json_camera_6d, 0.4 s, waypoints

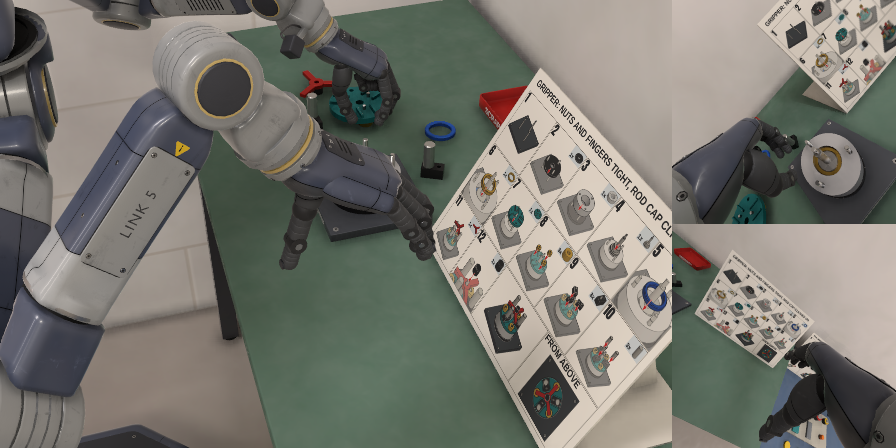R 15 19 820, 2 77 64, 96 -19 20, 96, tips 15 -12 123, 21 106 124, 4 106 125, -13 107 122, -28 104 102. L 45 -166 1357, 9 77 64, -100 4 9, 25, tips 15 -27 125, 23 -67 125, 6 -67 125, -10 -40 66, -21 -39 59. Base. Camera 865, -2 -77 -64
{"right": {"position": [0.015, 0.019, 0.820], "rotation": [-0.278, -0.608, 0.744, 0.960, -0.191, 0.203], "gripper": 0.096, "thumb": [0.015, -0.012, 0.123], "index": [0.021, 0.106, 0.124], "middle": [0.004, 0.106, 0.125], "ring": [-0.013, 0.107, 0.122], "little": [-0.028, 0.104, 0.102]}, "left": {"position": [0.045, -0.166, 1.357], "rotation": [-0.039, 0.641, -0.766, -0.995, 0.043, 0.087], "gripper": 0.025, "thumb": [0.015, -0.027, 0.125], "index": [0.023, -0.067, 0.125], "middle": [0.006, -0.067, 0.125], "ring": [-0.010, -0.040, 0.066], "little": [-0.021, -0.039, 0.059]}, "base": [0.000, 0.000, 0.000]}

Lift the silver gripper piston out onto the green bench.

{"right": {"position": [0.015, 0.020, 0.819], "rotation": [-0.278, -0.608, 0.743, 0.960, -0.191, 0.203], "gripper": 0.096, "thumb": [0.015, -0.012, 0.123], "index": [0.021, 0.106, 0.124], "middle": [0.004, 0.106, 0.125], "ring": [-0.013, 0.107, 0.122], "little": [-0.028, 0.104, 0.102]}, "left": {"position": [0.043, -0.143, 1.314], "rotation": [0.014, 0.634, -0.773, -0.992, 0.107, 0.070], "gripper": 0.025, "thumb": [0.015, -0.026, 0.125], "index": [0.023, -0.067, 0.126], "middle": [0.006, -0.067, 0.126], "ring": [-0.010, -0.040, 0.066], "little": [-0.021, -0.039, 0.059]}, "base": [0.000, 0.000, 0.000]}
